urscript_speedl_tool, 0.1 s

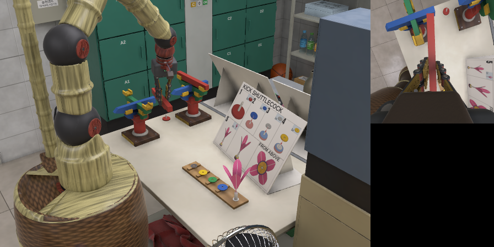R -112 725 1569, -9 97 22, 94 1 34, 19. Base. Camera 983, -1 47 88, 100 3 0

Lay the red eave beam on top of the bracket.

speedl(in_tool([0.217, -0.072, 0.048, 0.11, 0.07, -0.50]), a=5)
rq_move(233)
set_base([0.000, 0.000, 0.00])
